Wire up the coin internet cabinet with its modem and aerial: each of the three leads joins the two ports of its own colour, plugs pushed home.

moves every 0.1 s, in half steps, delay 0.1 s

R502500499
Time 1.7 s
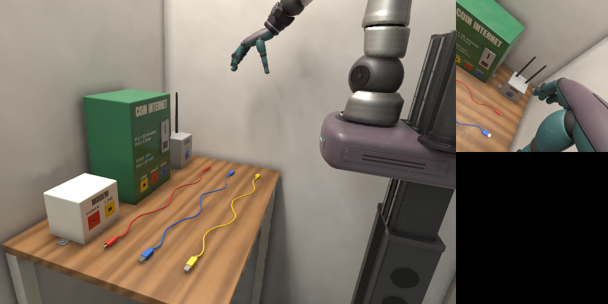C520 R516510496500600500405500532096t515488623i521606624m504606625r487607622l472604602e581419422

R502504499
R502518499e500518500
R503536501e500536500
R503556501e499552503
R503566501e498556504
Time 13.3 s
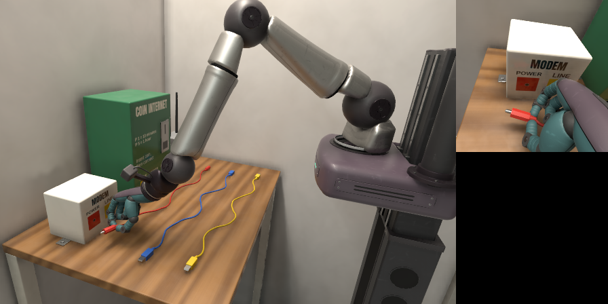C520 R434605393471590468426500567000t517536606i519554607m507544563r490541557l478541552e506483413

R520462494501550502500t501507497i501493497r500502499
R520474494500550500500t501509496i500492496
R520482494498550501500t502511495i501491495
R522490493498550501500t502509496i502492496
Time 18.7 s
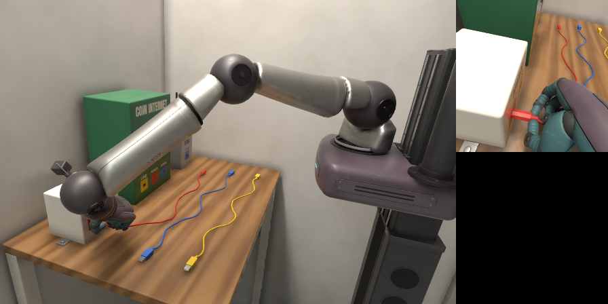C520 R426605394459589519546502589000t516537605i519557607m507543567r490542559l478540554e500511394

R506498501t502491502i499509501m500500502
R509496499t501497500i500503500m500500505r500501503l501499503
R509492499r500500502
R511486498i500499500r500500501
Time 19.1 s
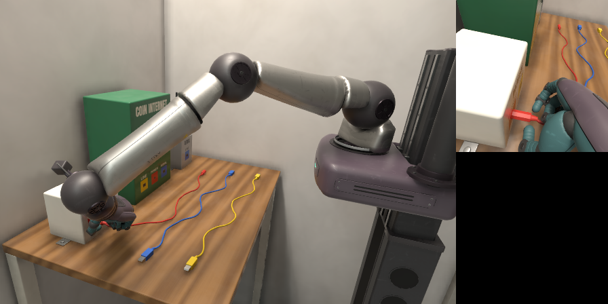C520 R426605394459589519546502589011t518528607i518566608m507543573r490540565l479539559e500510394

R512480499t500501500
R522470500498502501500
R533462506498504501500i500499500
R552458530500510500500
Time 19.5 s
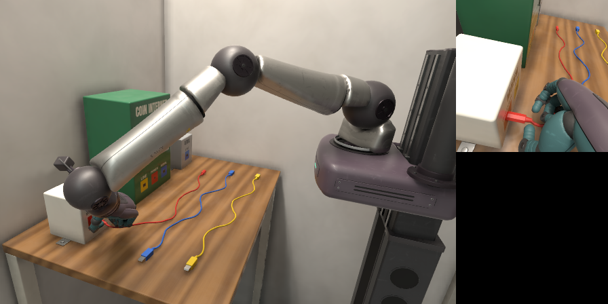C520 R428602393459589519546503589010t518529606i518565608m507543574r490540566l479539560e501507394

R565458560500518500500e513426533
R569470591500524500500e512430545
R567482612499530498500
R560492624499532498500
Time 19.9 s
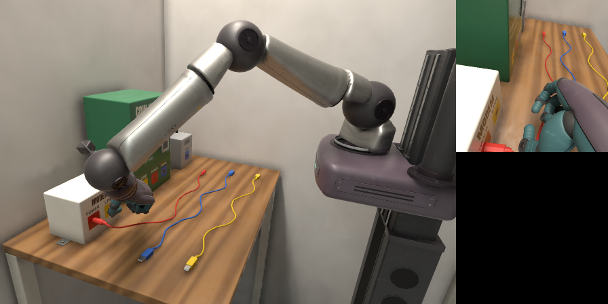C520 R438596403460589523554503584010t518529607i518564608m507543574r490540566l479539560e503495399

R558496627501534497500
R558498630501532497500
R558498630501532497500
R558500630499532498500
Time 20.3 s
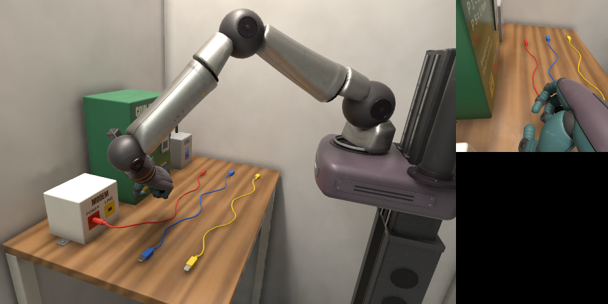C520 R447596424466589529569502573009t518529607i518564608m507543574r490540566l479539560e504488410

R559500629499534498500e509480566
R559500629499534498500e510484564
R559498629499534498500
R556498629499532498500
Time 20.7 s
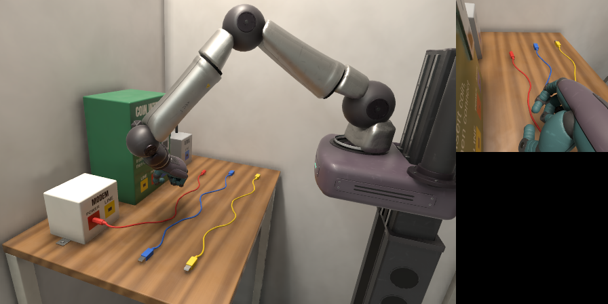C520 R456596445473590534581502559009t518529607i518564608m507543574r490540566l479539560e505485421

R558500630499532498500
R558502630499532498500
R559504629499534498500
R558514627501532497500
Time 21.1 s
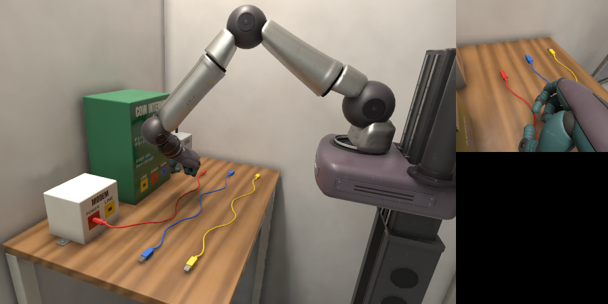C520 R465596466480590538590502543009t518529607i518564608m507543574r490540566l479539560e508483433

R554526625501532497500e505530564
R550542619499530498500
R543550606500526500500
R534548586500520500500
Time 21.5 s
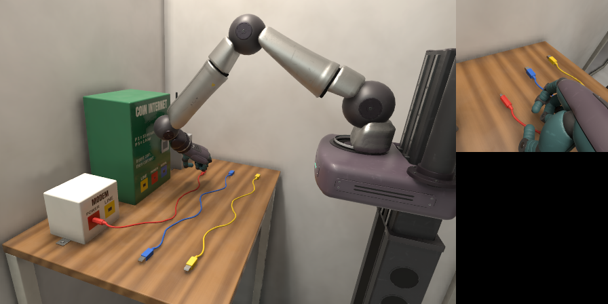C520 R474601486488591541596501527009t518529607i518564608m507543574r490540566l479539560e509487444

R526540562500516500500
R515526536
hold
hold
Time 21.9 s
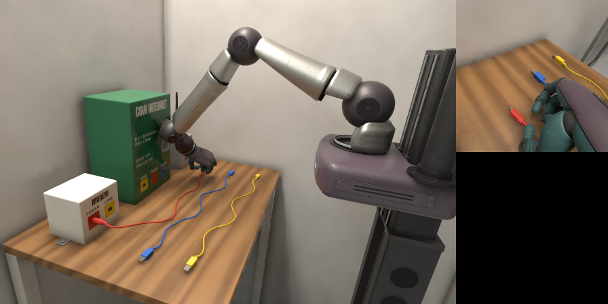C520 R478607496492591541598500518009t518529607i518564608m507543574r490540566l479539560e509494451

hold
R503498501
hold
R503504505t499498500i499502500
R504512509500498500500
R506524513500496500500
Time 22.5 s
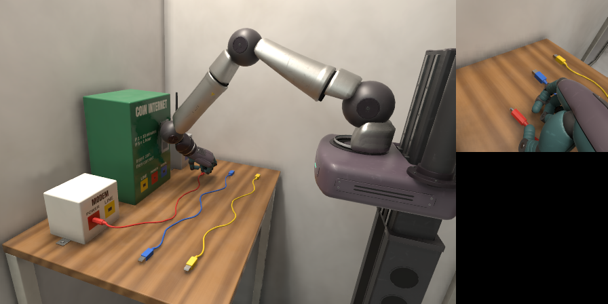C520 R478608496492591541598500518011t518529606i517565608m507543574r490540566l479539560e509494452

R507532514500494500500
R506536513
R504532509
R502524503
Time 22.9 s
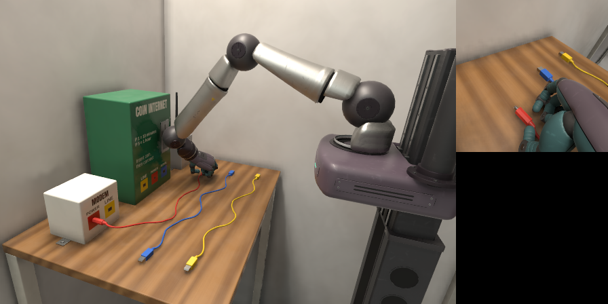C520 R479613498491591541598500521012t517528607i517566608m507543574r490540566l479539560e508497453

hold
hold
R502502499
Rt500505500i500495500
Ri501495500
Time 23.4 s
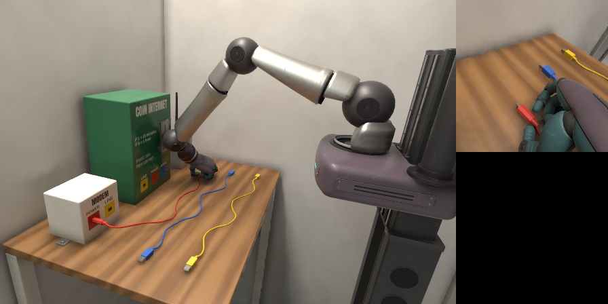C520 R479615499491591541598500521012t517528606i517566608m507543574r490540566l479539560e508500453

Ri501495500
Ri501495500
Ri501495500
Rt499498500i500495500
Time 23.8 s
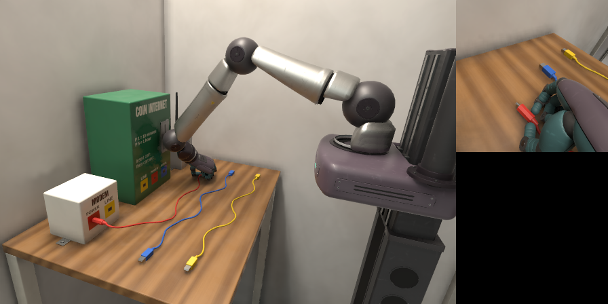C520 R479615499491591541598500521005t518532606i518561608m507543574r490540566l479539560e508500453

Rt500500499i500498499
Rt501505498i501495497m500500498r500500498l500500498
Rt501511496i501492495m500500497r500500497
Rm500500497r500500497l501500497
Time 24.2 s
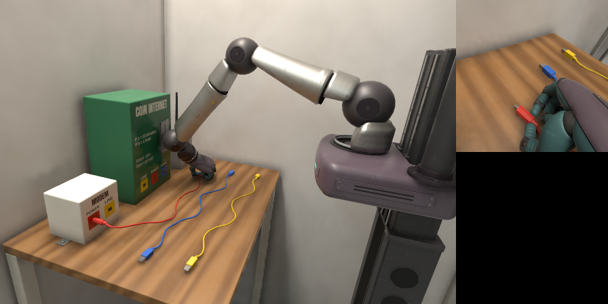C520 R479615499491591541598500521003t518532606i519557607m507543574r490540566l479539559e508500453

Rt500505498i501494498m500500497r500500497l501501497
Rt500507497i501493497m500500497r500500497
Rt501508496i502492496m500500497r500500497l500500498
R503500501t501509495i502491495m500500497r500500497l500500498
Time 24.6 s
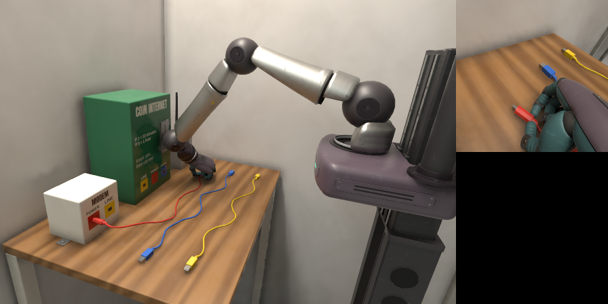C520 R479615499491591541598500521001t518534606i519557607m507543570r490540562l479540556e508500453

Rt501510495i502490494m500500497l500500498
Rt501509496i501490495m500500497r500501497l500501498
R503498501t501511495i502489494m500500497l500501498
R499486496500496500500l500501498
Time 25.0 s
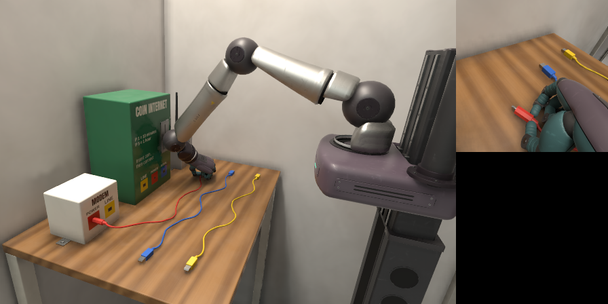C520 R479615499491591541598500521001t518534606i519557607m507543566r490540559l479540553e508500453

R496470491503490501500t501509495i501491494m500501498r500501499
R491442480503480501500t501505497i497494496l500501499
R486422469502472503500t502504498i497496497r499501499e513422462
R483420458502462503500t501505498i500494498m500501499r499501499
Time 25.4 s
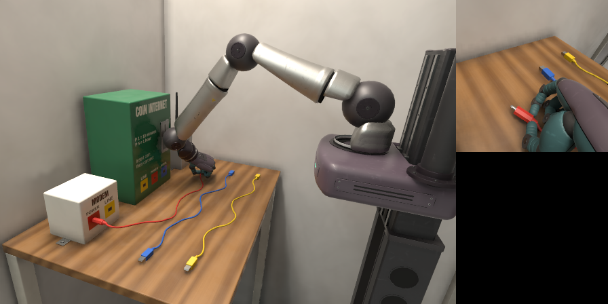C520 R478612497489590541597500525001t517535606i519556607m507544563r490541557l478541551e508496452

R482432449502456503500r500502499
R482452445504452502500
R482470445504450502500
R482484445504450502500
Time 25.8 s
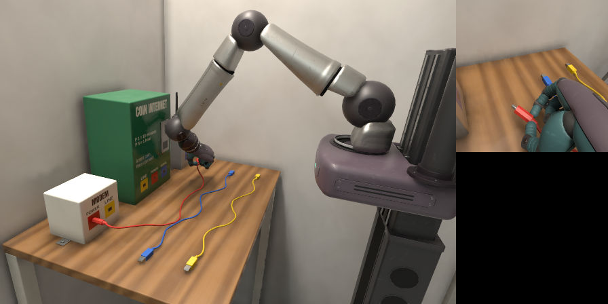C520 R474600490478590539589501546001t517534606i518556608m507545563r490543556l478542551e511483444

R482492445504450502500
R482496445502450503500
R483498444502450503500
R482500445502448503500
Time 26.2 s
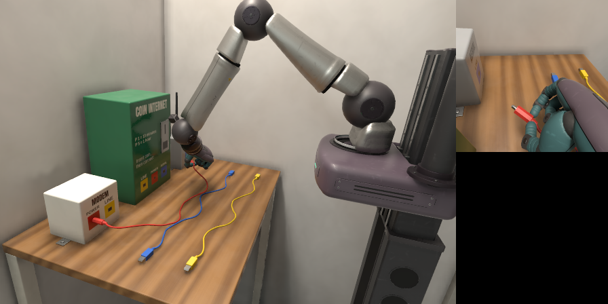C520 R471598481467588533572501569002t517534606i518556608m507545563r490543556l478542551e512477437

R479502444502448503500
R476506446502448503500
R472510449502450503500
R468516449503450505500
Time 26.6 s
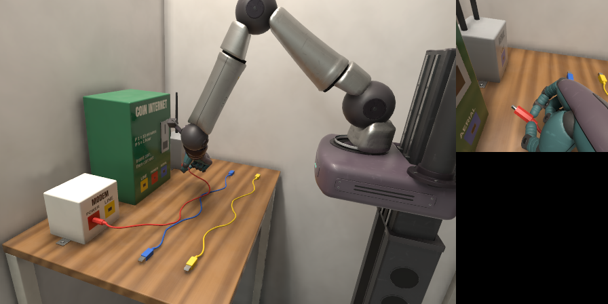C520 R466599471457587523549501587001t517534606i518556608m507545563r490543556l478542551e512474430

R464520452503450505500
R460526455503452505500e482522464
R457526459504454502500e482526474
R463524467502462503500e483524482
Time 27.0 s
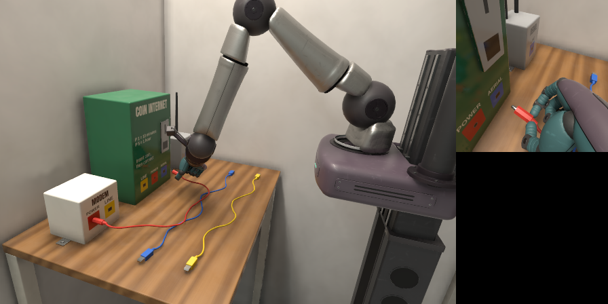C520 R460602463451586512523500597001t517534606i518556608m507545563r490543556l478542551e510476424

R473518475501470502500
R485512486
hold
R499502498
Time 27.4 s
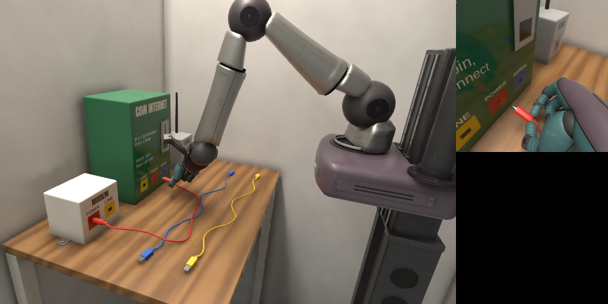C520 R455605458448586504505499600002t517534606i518556608m507545563r490543556l478542551e508479422

hold
hold
hold
R495496506499498496500
R485494510500498490500
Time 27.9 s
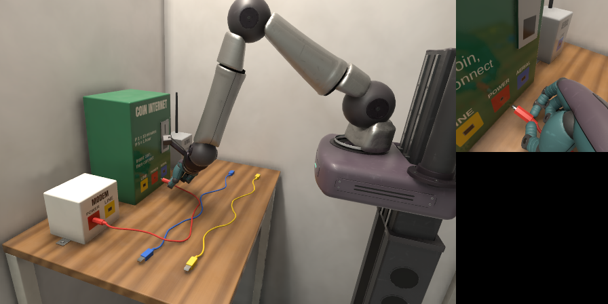C520 R454606457448586503504499600002t517534606i518556608m507545563r490543556l478542551e508480422

R479494512500498490500
R478496510499498491500
R481498508
R486498507501498497500
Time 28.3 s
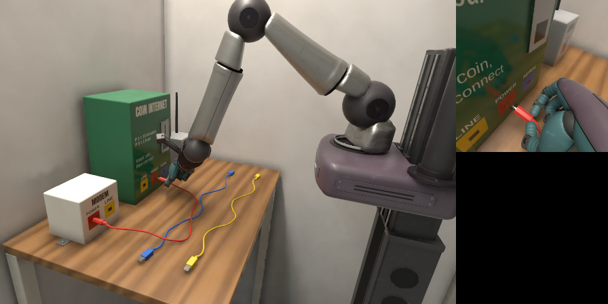C520 R451605459453588503503499600002t517534606i518556608m507545563r490543556l478542551e508480422

R489498505
R491498504
R491496504500500500500
R492496503
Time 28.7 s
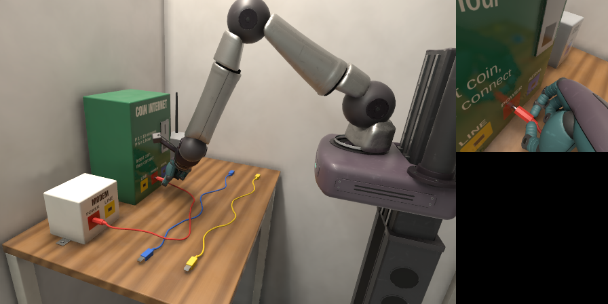C520 R449605460454589502502498600001t517534606i518556608m507545563r490543556l478542551e508480423

R492494503t502507497i502492496
R491494501t502509496i502491495
R488494501t502510495i502490494
R487492499t503511494i502489493
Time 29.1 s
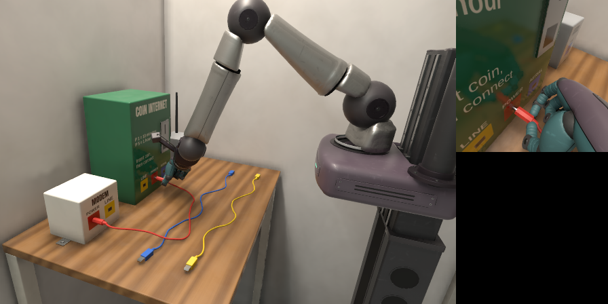C520 R449605460454589502502498600001t516534606i519556608m507545563r490543556l478542551e508480423

Rt503512494i502488493
Rt503513494i501487492
Ri499486491
hold
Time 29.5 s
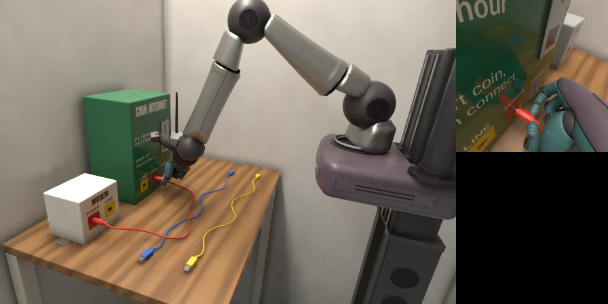C520 R448605460454589503503498600001t515535605i519557609m507545563r490543556l478542551e508480423

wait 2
R490496500
R487496499
R483494500
R480494499
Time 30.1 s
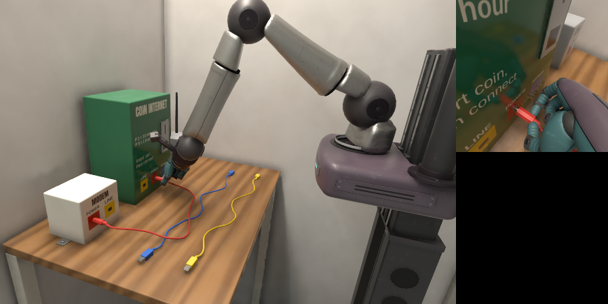C520 R448605460454589503503498600001t514535605i518557609m507545563r490543556l478542551e507480423

R477494501
R477494501
R477494501
hold
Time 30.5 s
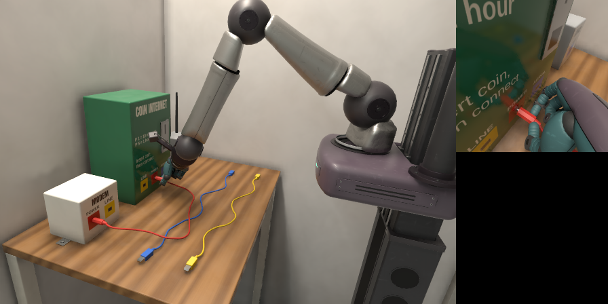C520 R447605460454589503503498600001t514535605i518557609m507545563r490543556l478542551e507481423

hold
hold
R491496501t505511496i503488493m500500501r499500501
R499496503t504504498i501496496m500499505r499499502l500499501
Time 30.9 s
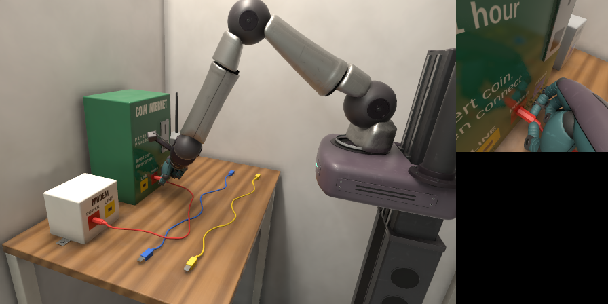C520 R446605460454589503503498600001t514535605i519557609m507545563r490543556l478542551e507481423

R499496503t503497501i498504498m500498510r500498505l500499504
R501496504t502494502i496506498m500500508r500498508l501498505
R505498504t503493503i498507499m499500506r500498507
R508498504t503495501i499504500r500499505
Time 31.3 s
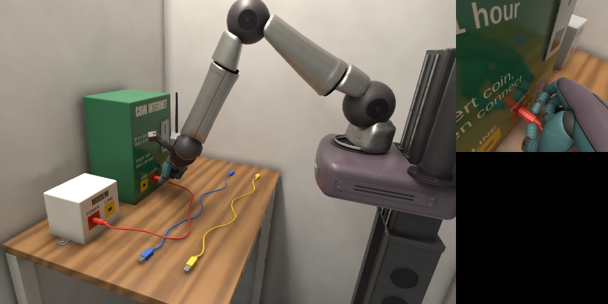C520 R446604460454589502502498600007t517531606i518562607m507544572r490541562l478540555e507481423

R510496500t501498500m500499502r500500502l500500502
R509492499t500501499r500500501
R509486499l500500502
R511480498
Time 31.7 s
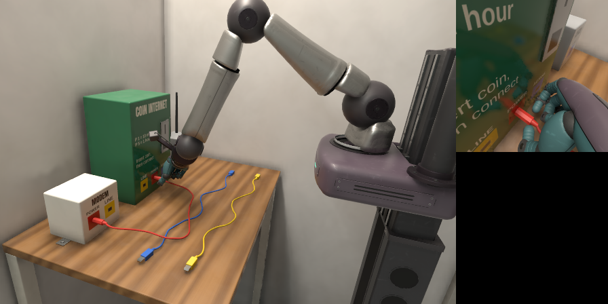C520 R447604460454589502502498600011t518528607i518565607m506543574r490540566l478540558e508480423

R519472492t499501500
R528466481500496500500l501500501
R537462455500488500500
R541462429501476497500
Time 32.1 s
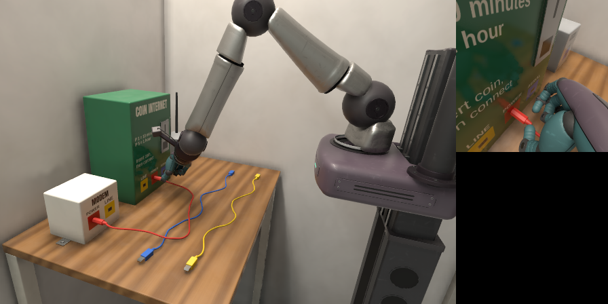C520 R450600458454589502501498600010t517529607i518565607m506543574r490540566l479539559e510476422

R537470402501466497500
R530482385501458494500
R523492375501454494500
R520498373501452494500
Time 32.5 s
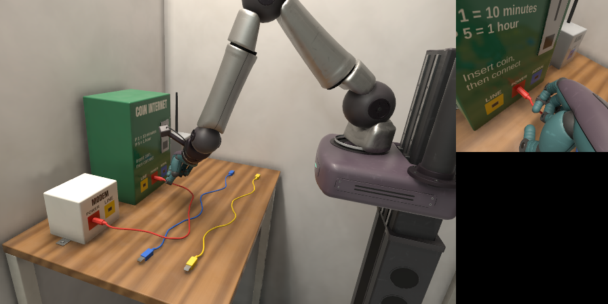C520 R455595442456590494483498598010t517529607i518565607m506543574r490540566l479539559e515469417

R517500372501452494500
R517502372501452494500
R516504371501452494500
R517508372502452496500
